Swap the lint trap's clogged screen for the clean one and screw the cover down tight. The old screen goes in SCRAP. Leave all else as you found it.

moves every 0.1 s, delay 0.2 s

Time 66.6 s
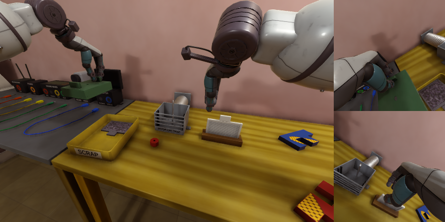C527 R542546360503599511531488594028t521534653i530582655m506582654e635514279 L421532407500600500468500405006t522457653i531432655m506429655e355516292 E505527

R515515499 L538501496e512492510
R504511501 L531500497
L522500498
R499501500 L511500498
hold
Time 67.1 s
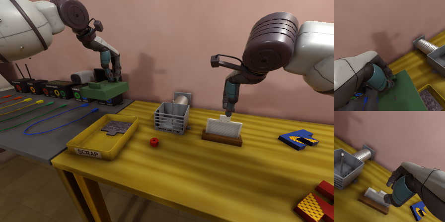C527 R557550359503599510532489594028t521534653i530582655m506582654e644519269 L440532404499600500468500405006t522457653i531432655m506429655e361513297 E505527

hold
L500500500
hold
hold
hold
hold
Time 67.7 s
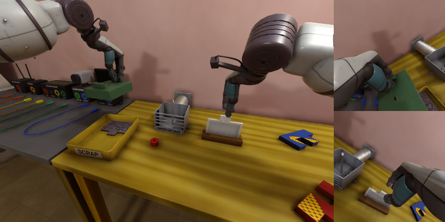C527 R556551359503599510532489594028t521534653i530582655m506582654e644519269 L443532404500600500468500405006t522457653i531432655m506429655e362513298 E505527

hold
R500499499
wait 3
R498505501499501500500t500504500i500495500m500497500
R496509502t500505500i500494500m500496500
R496512502500501500500t500505500i500493500m500496500
R498513501t500505500i500493499m500496500
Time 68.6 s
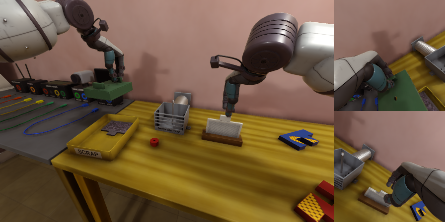C527 R556551359503599510532489594026t521534653i530581655m506581654e644519269 L443532404500600500468500405006t522457653i531432655m506429655e362513298 E505527

R500513500t500504500i500493499m500496500
R501511500t500504500i500494500m500496500
R500507500t500505500i500496500m500495500
Rt500505500i500495500m500496500
Rt499500500i500499500m500495500
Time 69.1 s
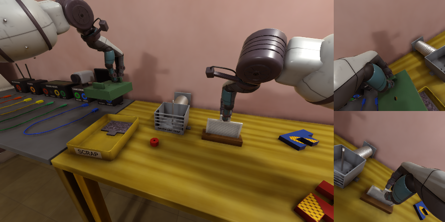C527 R555558359503599510533489594009t522542653i530570655m506574654e644522270 L443532404500600500468500405006t522457653i531432655m506429655e362513298 E505527

Rt500499500m500495500
Rm500495500
Rt500505499i500497499m500500499
Rt501512497i500493498m500499499
R500500500t502518495i499490497m500497498
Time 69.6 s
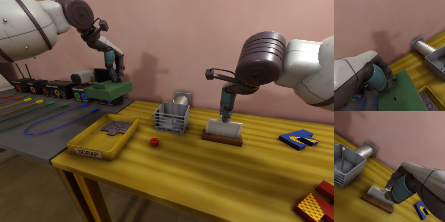C527 R555558359503599510533489594006t521542654i530569655m506568655e644522270 L443532404500600500468500405006t522457653i531432655m506429655e362513298 E505527

R500494500t502518494i499489496m500495498
R500488500i499488495m500494497
R500483500t502517494i500487495e497489500
R500480500
R500469500
